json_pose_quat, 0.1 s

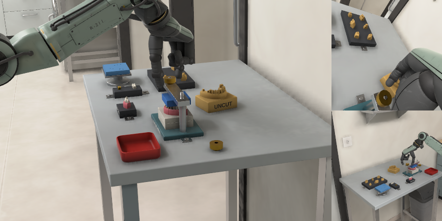R 758 85 111, 0 0 -100, 83 56 0, 38, tips 20 17 148, 19 95 150, 8 52 90, -13 48 79. Camera 296 -1141 495, 32 88 -34, 93 -36 -4
{"arm": {"position": [0.758, 0.085, 0.111], "rotation": [0.001, -0.468, -0.884, -0.001], "gripper": 0.038, "thumb": [0.020, 0.017, 0.148], "index": [0.019, 0.095, 0.150], "middle": [0.008, 0.052, 0.090], "ring": [-0.013, 0.048, 0.079]}}

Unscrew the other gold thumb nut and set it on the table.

{"arm": {"position": [0.760, 0.085, 0.111], "thumb": [0.019, 0.017, 0.148], "index": [0.019, 0.096, 0.150], "middle": [0.007, 0.052, 0.090]}}
